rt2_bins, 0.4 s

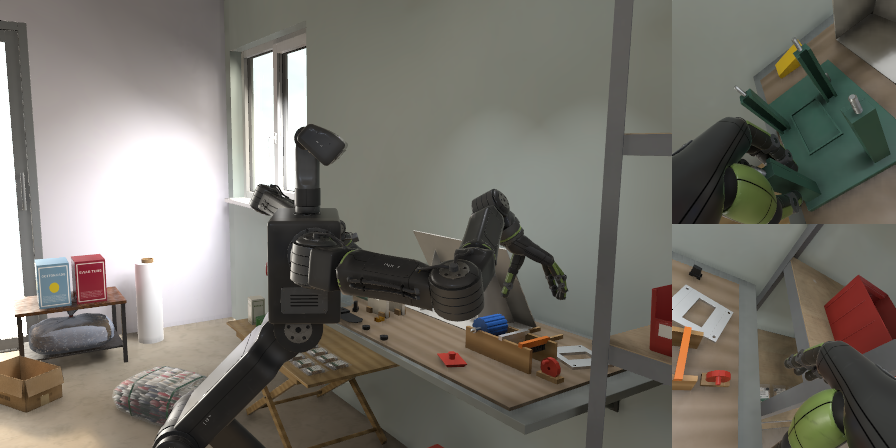R 527 -154 240, 0 0 -100, 100 0 0, 96, tips 15 -12 123, 21 106 124, 4 106 125, -13 107 122, -28 104 102. L 198 663 80, 1 -2 -100, -85 -53 0, 14, tips 15 -31 125, 24 -61 126, 7 -61 126, -10 -41 66, -22 -39 60. Base. Camera 58 -1393 571, 2 99 -14, 100 -2 0

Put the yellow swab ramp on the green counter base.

0 128 128 128 128 128 128 0 128 128 128 128 128 128 128 128 128 128 128 128 128 128 128 128 128 128 128 128 128 255 132 101 113 125 142 122 127 140 121 128 128 125 129 128 124 128 128 128
